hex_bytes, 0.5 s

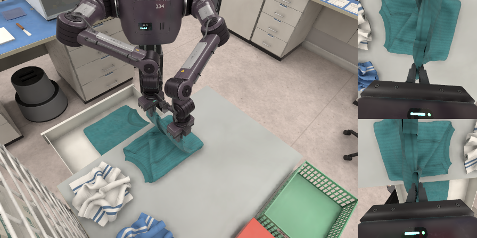R -68 831 670, 0 100 0, -73 0 -68, 6. L 58 832 537, 0 100 0, 73 0 68, 7. Base. Camera 1816, 5 79 61, 100 -7 0

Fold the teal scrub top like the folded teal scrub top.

806813808800800800EFA7FC7EE808800800800F198027FD7FF
